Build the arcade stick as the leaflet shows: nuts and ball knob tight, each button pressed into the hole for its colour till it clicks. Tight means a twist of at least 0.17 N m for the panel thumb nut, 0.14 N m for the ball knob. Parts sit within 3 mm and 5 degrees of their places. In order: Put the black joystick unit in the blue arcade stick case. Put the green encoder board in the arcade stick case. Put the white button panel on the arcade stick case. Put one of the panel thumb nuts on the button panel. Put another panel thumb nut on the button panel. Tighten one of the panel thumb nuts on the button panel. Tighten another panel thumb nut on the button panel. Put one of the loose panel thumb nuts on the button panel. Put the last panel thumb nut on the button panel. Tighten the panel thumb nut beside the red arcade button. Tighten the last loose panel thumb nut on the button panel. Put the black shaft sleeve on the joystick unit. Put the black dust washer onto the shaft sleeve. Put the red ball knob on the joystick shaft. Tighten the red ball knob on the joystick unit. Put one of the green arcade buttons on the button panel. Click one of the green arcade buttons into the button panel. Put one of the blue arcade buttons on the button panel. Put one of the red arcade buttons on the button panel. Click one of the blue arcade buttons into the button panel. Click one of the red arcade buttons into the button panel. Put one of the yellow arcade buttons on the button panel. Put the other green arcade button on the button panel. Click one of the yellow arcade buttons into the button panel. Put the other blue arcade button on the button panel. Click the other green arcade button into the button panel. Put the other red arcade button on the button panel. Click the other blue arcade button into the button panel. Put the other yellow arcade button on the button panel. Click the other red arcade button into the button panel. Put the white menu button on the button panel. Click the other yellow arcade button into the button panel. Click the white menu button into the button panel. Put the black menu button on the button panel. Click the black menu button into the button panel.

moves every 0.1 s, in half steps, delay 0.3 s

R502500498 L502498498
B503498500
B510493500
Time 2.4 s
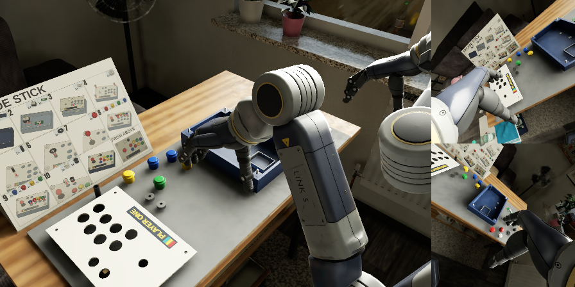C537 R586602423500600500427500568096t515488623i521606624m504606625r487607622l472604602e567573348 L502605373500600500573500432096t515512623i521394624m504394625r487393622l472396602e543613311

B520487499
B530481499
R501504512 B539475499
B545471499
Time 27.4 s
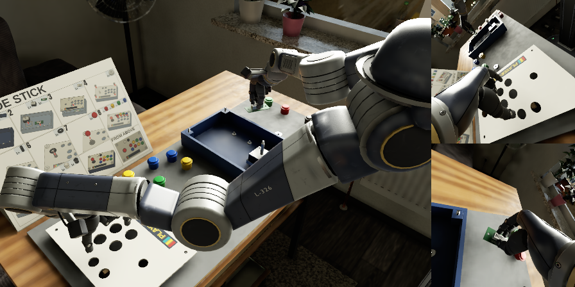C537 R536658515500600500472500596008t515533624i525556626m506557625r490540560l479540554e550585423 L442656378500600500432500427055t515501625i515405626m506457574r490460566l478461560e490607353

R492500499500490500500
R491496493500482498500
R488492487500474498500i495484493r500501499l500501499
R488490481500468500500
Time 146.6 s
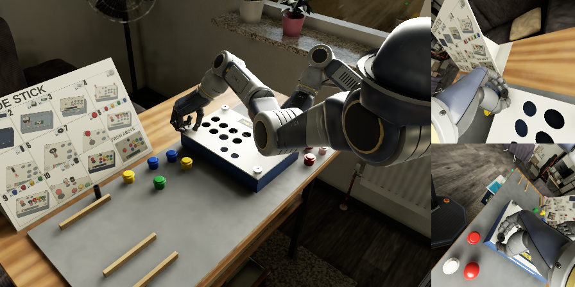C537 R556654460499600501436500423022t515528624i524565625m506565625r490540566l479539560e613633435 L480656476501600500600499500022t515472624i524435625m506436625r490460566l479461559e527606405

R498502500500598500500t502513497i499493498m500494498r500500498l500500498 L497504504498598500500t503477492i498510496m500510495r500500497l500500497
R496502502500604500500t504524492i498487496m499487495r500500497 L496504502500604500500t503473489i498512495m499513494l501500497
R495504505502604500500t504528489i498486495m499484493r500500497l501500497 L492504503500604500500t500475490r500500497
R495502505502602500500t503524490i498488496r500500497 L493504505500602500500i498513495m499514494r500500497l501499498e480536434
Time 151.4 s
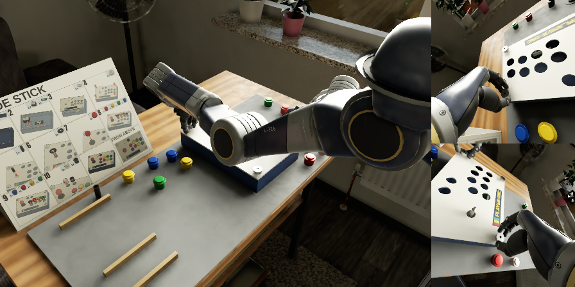C537 R556654460501600500453500588018t515529624i524563625m505561625r490540557l478540552e632632413 L480655476499600500463500407019t516471624i524436626m506438626r491460558l479460552e506603395

R494504503500408500500m501507500l501499502 L499508506498408498500t499505500r500500503l501501502
R494504503500408502500i500502500r500501504l500499504 L495508507500408500500t499503500l500500504
R496504502500408502500m501502500r500500504 L493508509500408500500t499501500r500500502
R496504502500408500500r500499503l500500503 L495506509500408500500m500499500r500500502l500500503
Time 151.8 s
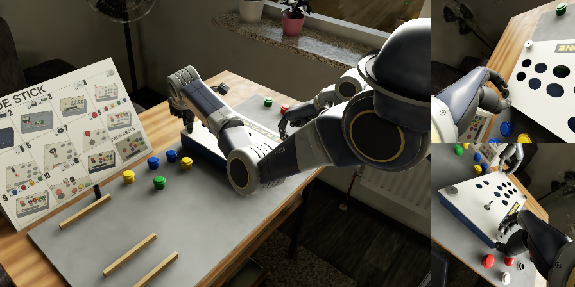C537 R557654460501600500411501545028t515526624i524569625m505568625r490540559l479540554e633631410 L480654476500600500523500403028t517474624i524431625m506432625r491461560l479461554e514615388

R496506500498408498500t500504500i499496500m500493500r500500504l501500503 L495506507498408502500t499495500i500505500m500505500r499499504l500500503
R498506500498408498500m500491500 L493508509498406502500
R498506502500408500500i500496500m500496500 L491514509496406500500i500505500m500505500
R497506504500410500500t499503500i500496500m500496500 L492526503492408501500t500496500i500506500m500505500r500500501
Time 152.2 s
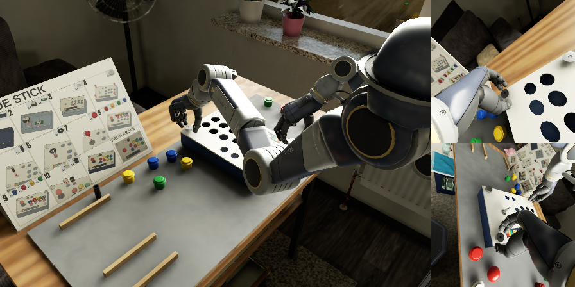C537 R556654460500600501403500477031t515524624i524570625m506571625r490540563l478539557e625634420 L481654476501600501580500440032t516476624i524430625m506430625r491461563l479461558e522618389

R496506502498430498500t499503500i500496500m500501500 L494526499492430501500
R498504502498468498500i500496500 L494524501492466501500t501498499i500501499m500501499
R498504502500518500500t501509498i499496499m500496499r500500499l500501499 L495516505496516500500t502486496i499505498m500506497r500500498l501500498
R496504500500566500500t502520493i499491496m499490496r500500497l500500498 L495506507498566500500t503476492i498510496m499510495r500500497
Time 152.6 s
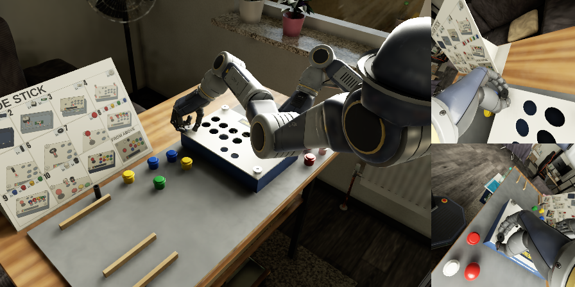C537 R556654460499600501438500421021t515528624i524564625m506564625r490540566l479539559e614633435 L480655476500600500600500503020t515472624i524437626m506437626r490460566l478461560e525607403

R496504500500596500500t503528489i498486495m499486494l501500497 L496504502498596500500t502473490i498511496m499513494r500500497l501500497
R496504502500606500500i498488495r500500497l501500497 L494504503498606500500i498511496m499513494r500500497
R494502503502606498500t503527489i498487496m500485494r500500497 L494504503500606500500i498513496m500515494r500500497l501500497
R494502503502602500500l500500498 L492504503500604500500t499477491i498512496m500514494r500500497e479538428
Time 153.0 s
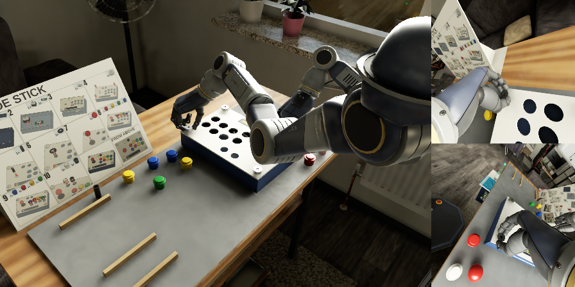C537 R556654460500600500421500439016t515531624i524562624m506563625r491540564l479539558e616634433 L480655476500600500598500479015t517469624i523439624m506437625r490460564l479461558e525609401

R496502502502600502500t503525490m499486494r499500497l500500498e576472398 L493504505500602500500t498479492m500513494r500500497l500499498
R496504502500596500500t503524491i497489496m499487495l500500498 L493506505500600500500t497482494i499509497m499511496r500499497l500500498
R496504502500594500500t502520493i497490497m499488496r500501497l500501498e549470426 L491514505500596498500t497485495i499508497m499509496l500500498
R496504502500594500500t502518494i498491497m500490496l500501498 L488524501497594494500t497487496i499507498m499509497r500499498l500499498
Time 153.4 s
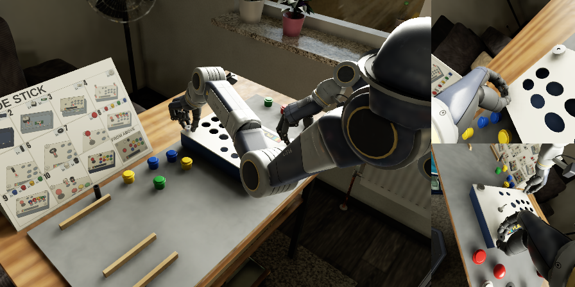C537 R556654460501600501401501514015t515532624i525561625m507563625r491540561l479539555e629633416 L481655476500600499554500416015t518468624i523439625m507438625r490460560l479461555e521618388

R496504502500592500500t501516495i499492497r500501498 L489536495493592493500t496488496i499506498
R495504505500570500500t500508498i499495499m500495498r499500500 L489544493493570493500t498494498i500503499m500504498l501500500
R494504503500536500500t500501500i499500500m499500500r500499501l500499501 L489546493491534491500t501500500i500501500m501500500r500500501l500501501
R496504502500490500500t500500499i500502500m500502500 L490536497493488493500t501501500i500498500m500498500
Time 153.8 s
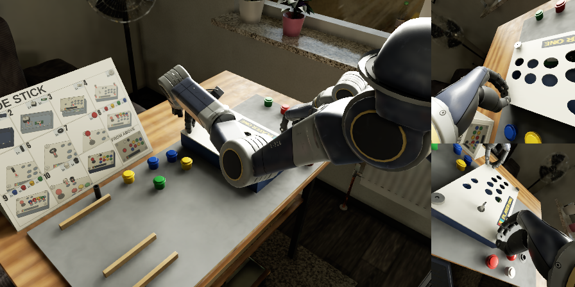C537 R556654459501600500434501575016t516532624i524562625m507563625r490541558l479540552e634631409 L481655476500600499485499401016t517469624i524439625m506437625r490459557l479460552e511611389

R498506500500442500500t500499499i500503500m500503500 L490526501496444497500t500502500i500497500m500497500
R498506500500416498500t500498499i500504500m500504500 L492520503496418498500t499502500i500496500m500496500
R498504502500408500500t499495500i500506500m500506500r500500502l500500502 L497512504498410498500t498505500i500494500m500494500r500500502l501500502
R494504503500406500500i500506500r500500503l500500503 L497506508500408498500i499493500r500501504l501501504
